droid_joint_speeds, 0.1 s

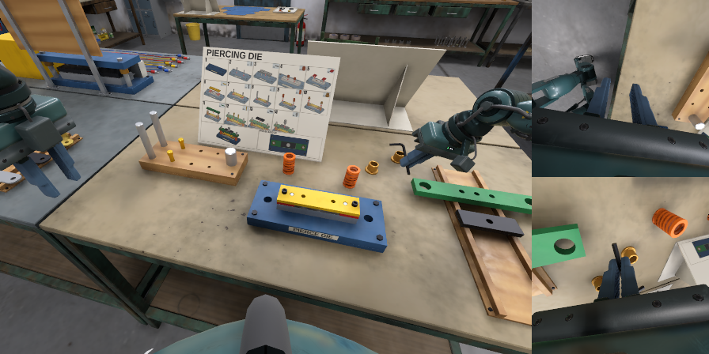R joints 96 60 -108 78 -72 54 15, 583 -360 93, 35 29 -89, -1 95 30, 5. L joints 102 71 -86 113 -80 104 -62, 391 331 212, -1 1 -100, 96 -27 -1, 30. Torso joints 368. Base. Head 0 43. Camera 112 0 481, 73 0 -68, 0 -100 0

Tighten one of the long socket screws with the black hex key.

[-0.20, -0.11, 0.33, 0.08, 0.27, 0.10, -1.56, 1.00, 0.00, 0.00, 0.00, 0.00, 0.00, 0.00, 0.00, 0.73, 0.000, 0.000, 0.000, 0.00, 0.00, 0.00]
